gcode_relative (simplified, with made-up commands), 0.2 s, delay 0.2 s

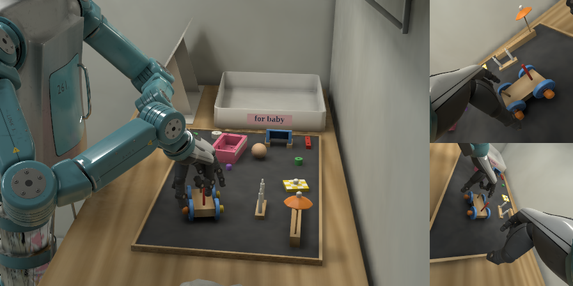R 448 -146 132, 0 0 -100, 58 81 0, 39, tips 15 9 124, 15 84 126, 6 44 74. L 424 63 65, 1 -6 -100, -97 -24 0, 69, tips 15 10 124, 16 -104 124, 6 -43 74. Base. Camera 659 -1489 791, -12 92 -37, 99 13 1

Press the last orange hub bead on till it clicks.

T1 G91 G1 X0.0 Y0.0 Z0.0 A0.0 B0.0 C0.0 S39.6
T2 G91 G1 X0.0 Y-0.3 Z-0.2 A0.0 B0.0 C0.0 S68.4
